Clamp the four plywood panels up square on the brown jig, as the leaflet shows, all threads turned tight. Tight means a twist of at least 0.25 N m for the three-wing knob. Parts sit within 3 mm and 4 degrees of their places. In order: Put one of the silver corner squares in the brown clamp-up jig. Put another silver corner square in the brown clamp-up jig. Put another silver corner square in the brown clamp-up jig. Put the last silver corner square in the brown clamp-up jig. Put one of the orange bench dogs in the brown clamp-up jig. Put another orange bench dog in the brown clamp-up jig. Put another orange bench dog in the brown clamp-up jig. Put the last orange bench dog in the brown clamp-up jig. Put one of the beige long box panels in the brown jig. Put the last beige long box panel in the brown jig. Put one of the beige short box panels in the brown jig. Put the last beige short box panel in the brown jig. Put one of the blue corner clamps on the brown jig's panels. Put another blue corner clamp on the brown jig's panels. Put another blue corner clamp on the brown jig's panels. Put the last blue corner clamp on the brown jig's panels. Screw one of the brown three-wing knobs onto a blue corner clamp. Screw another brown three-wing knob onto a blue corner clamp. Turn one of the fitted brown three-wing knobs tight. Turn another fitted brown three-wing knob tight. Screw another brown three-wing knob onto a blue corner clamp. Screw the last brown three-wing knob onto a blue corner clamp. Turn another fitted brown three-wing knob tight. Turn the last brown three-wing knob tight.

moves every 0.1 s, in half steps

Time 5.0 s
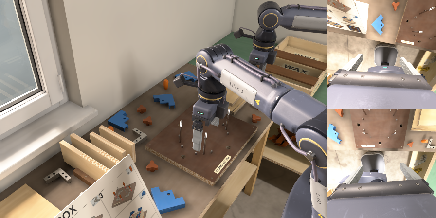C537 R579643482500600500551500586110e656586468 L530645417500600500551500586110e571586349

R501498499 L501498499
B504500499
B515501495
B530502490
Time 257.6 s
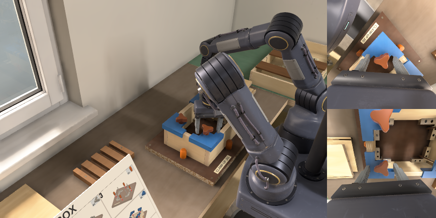C537 R547693532500600500447500415068e593596481 L542694477500600500400500495068e534594411

R502500501500462500500 L502500501499462502500
R499500502500414500500 L502498504500416500500
R497498500500390500500 L502496504500390500500
R498498499500388500500 L500498503500388500500
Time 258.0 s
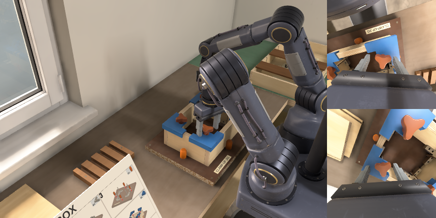C537 R546694532500600500508500400068e596594487 L542694478500600499422500437068e536593412

R498498499500386500500 L499498504500386500500
R498498499500386500500 L498498503500384500500
R498498496500384500500 L497498500499384502500
R499498494500386500500 L498500499499386502500
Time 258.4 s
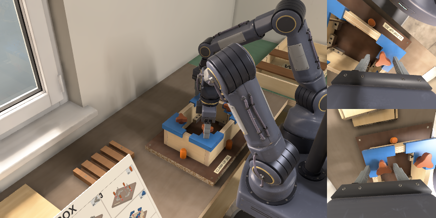C537 R545693531500600501582500443068e600591497 L541694478500600499499499400068e540590414

R501500496498388499500e514496535 L498500499500386500500
R501500496498388499500 L497498498500388500500
R502498494499388502500 L497498498500388500500
R504498495499386502500 L500498497500386500500
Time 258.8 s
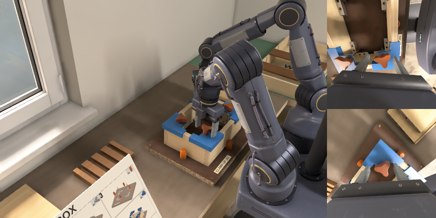C537 R545693530500600500597500524068e604590505 L540694478501600500575499434068e544588415

R505498496500386500500 L499500494499384502500
R505500496500386500500 L499500494499384502500
R505500496500386500500 L501498496500386500500
R505498496500386500500 L502498494500388500500
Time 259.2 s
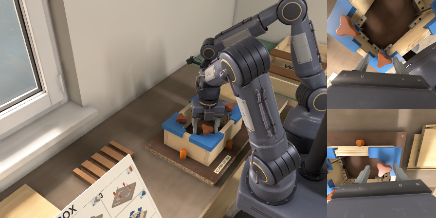C537 R546694530500600500543500590068e608590514 L540694477501600500599499516068e548587416

R507498498500386500500 L502498494500386500500
R507500500500388500500 L505498496500386500500
R507498500500388500500 L505500496500388500500
R506498499500386500500 L505500496500386500500
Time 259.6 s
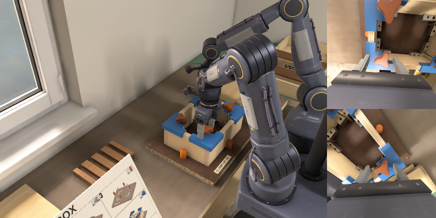C537 R547693530500600500459500591068e611591521 L541694476500600500552499586068e552585417

R504500501500388500500 L505498496500388500500
R505500504500388500500e508508523 L507498498500386500500
R505498504500386500500 L506498499500386500500
R503498502500388500500 L506500499500388500500
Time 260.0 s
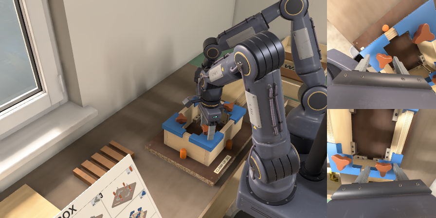C537 R547694530500600500407500538068e614592527 L542694476500600500479500598068e556584418

R502500504500386500500 L506500502500386500500
R502500504500386500500 L506498502500384500500
R499498504500388500500 L505498504500386500500
R499498502500388500500 L503500502499388502500
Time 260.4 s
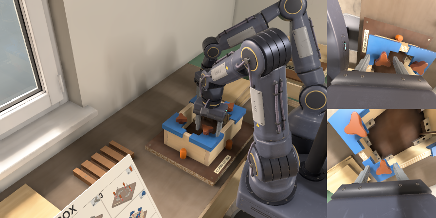C537 R547693532500600500416500445068e615595533 L543694477500600500407500537068e561583420

R499500502500408500500 L503500502499408502500
R499500502500434500460 L502498501500434500460
R500498500500464500460 L501498498500464500460
R500498497500488500460 L501500498500488500460
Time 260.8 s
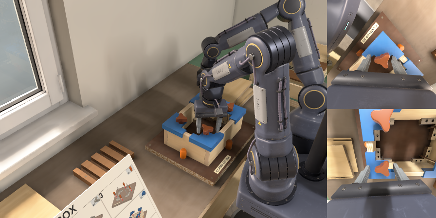C537 R547694532500600500447500415068e615597537 L543694477500600500400500495052e564582423

R501498498 L501500498500500500464
hold
hold
L501498498502500501500
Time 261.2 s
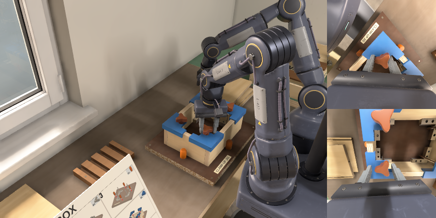C537 R547694532500600500447500415050e615597537 L543694477500600500400500496039e564583423

R501498498500500500467
hold
hold
R503498500500504500500 L501498498500502500500
R503498500500538500500 L501498498500538500500
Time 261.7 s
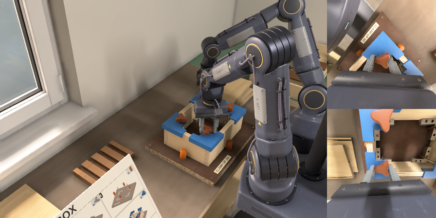C537 R547694532500600500446500416039e615597537 L543694477500600500400500496039e564582423

R504498498500582500500 L501498496500582500500
R505498496500604500500 L499498494500604500500
R504498495500608500500 L499498494500608500500
R504498495500610500500 L498498496500610500500
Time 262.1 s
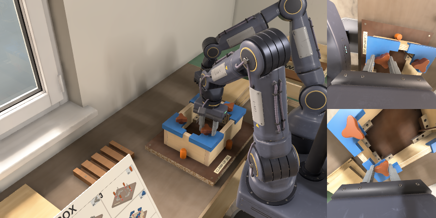C537 R547694531500600499404500471039e615595532 L542694476500600500422500562039e560583420

R502498494502612501500e492486467 L498498496500610500500
R501498496502612501500 L498498496500610500500
R501498496500608500500 L497498498500608500500
R500498497500608500500 L498498499500610500500
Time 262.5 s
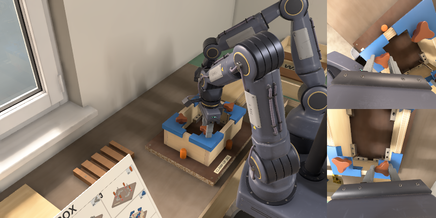C537 R547694530500600500415500552039e613592526 L541694476500600500494500600039e555584418

R500498497500612500500 L498498499500612500500
R500498497501612498500 L497498500500610500500
R498498499501608498500 L499498502500608500500
R498498499501608498500 L499498502500610500500
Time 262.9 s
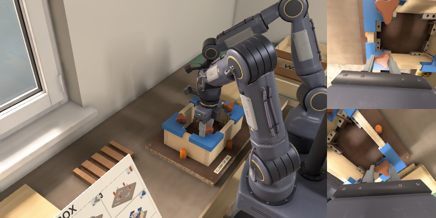C537 R546694530500600500482500598039e611591520 L540694476500600500570500571039e552585417

R497498500501608498500e482494464 L500498503500610500500
R497498500501610498500 L502498501500610500500
R499498502501612498500 L502498501500610500500
R499498502500608500500 L503498502500608500500
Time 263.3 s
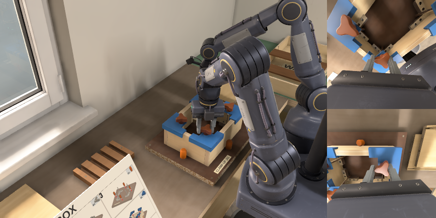C537 R545694530500600500561500579039e607590513 L540694477500600500600500496039e548587416

R499498502501610498500 L503498502500610500500
R500498503501610498500 L504498501500610500500
R500498503501610498500 L504498501500610500500
R502498504501608498500 L506498499500610500500
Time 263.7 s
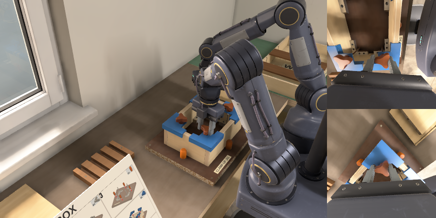C537 R545694531500600500600500507039e604590505 L541694478500600500564500423039e544588415

R502498504501610498500 L506498499500610500500
R503498502501610498500e476508455 L506498499500612500500
R503498502501608498500 L507498498500610500500
R504498501501610498500 L505498496500610500500
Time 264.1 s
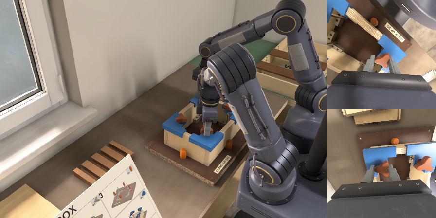C537 R545694532500600500572500431039e600591496 L542694478500600500485500401039e540590414

R504498501500610500500 L505498496500610500500
R506498499500610500500 L504498495500612500500
R506498499500608500500 L504498495500610500500
R506498499500610500500 L504498495500610500500
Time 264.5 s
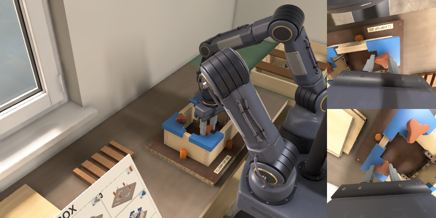C537 R546694532500600500507500400039e596594487 L542694478500600500422500437039e536593412

R505498496500606500500 L502498494500606500500
R504498498500572500500 L501498496500572500500
R501498498500528500500 L502498497500528500500
R501498498 L501498498
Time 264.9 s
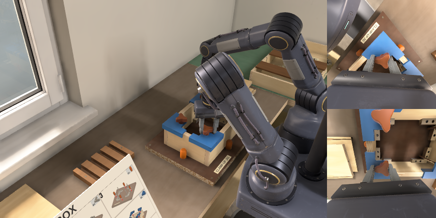C537 R547694532500600500447500415039e593597481 L543694477500600500400500495039e534594411

hold
R501498498500498500529 L501498498500500500529
hold
hold
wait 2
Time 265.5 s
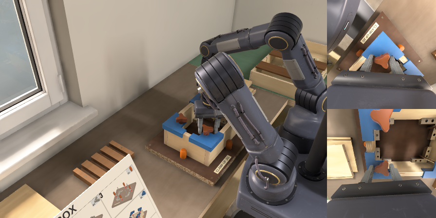C537 R547694532500600500447500416053e593597481 L543694477500600500400500496055e534594411

hold
R502498501500496500500 L503500500500496500500
R502498501498462499500 L502500501500460500500
R500500500498416499500 L502498504500416500500
